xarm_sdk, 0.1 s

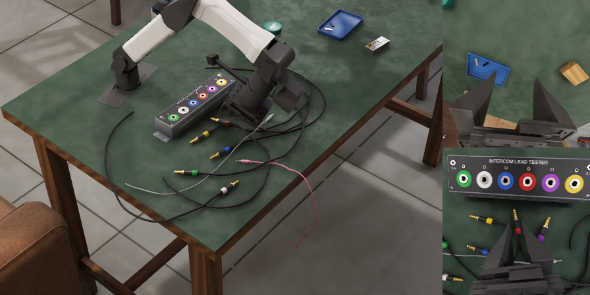R 366 -324 41, -42 -1 -91, -6 100 1, 23. L 396 295 108, 0 -7 -100, -4 100 -7, 75. Camera 1075 -1524 1229, -37 63 -69, 87 49 -3
right.set_servo_cartesian([365.9, -323.7, 41.3, 179.3, -24.9, -176.5])
right.set_gripper_position(261)
left.set_servo_cartesian([396.1, 295.1, 108.3, -176.1, 0.0, -177.6])
left.set_gripper_position(850)

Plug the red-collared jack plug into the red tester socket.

right.set_servo_cartesian([362.4, -324.6, 28.3, 179.5, -26.3, -176.8])
right.set_gripper_position(262)
